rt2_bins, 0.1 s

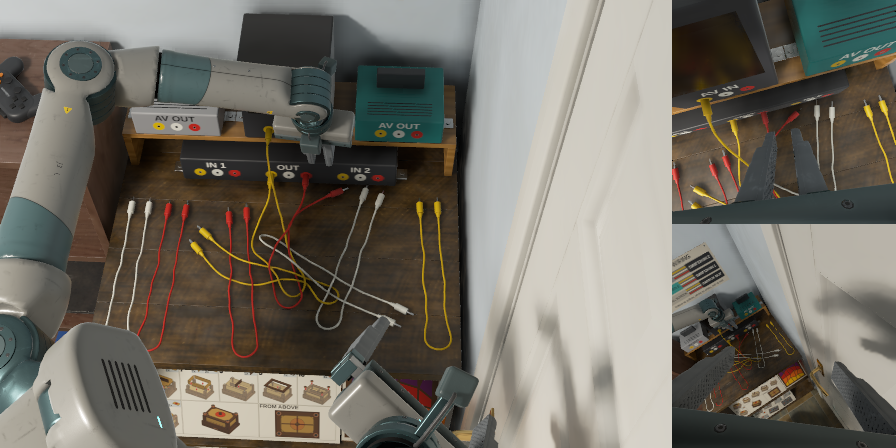R 303 -221 677, 66 29 -69, 5 -93 -36, 128. L 725 318 164, 24 15 -96, 53 -85 0, 20. Base. Camera -41 -419 1527, 41 38 -83, 66 -75 -1

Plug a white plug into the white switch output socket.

0 128 127 128 128 128 128 0 139 121 116 126 129 123 215 128 128 128
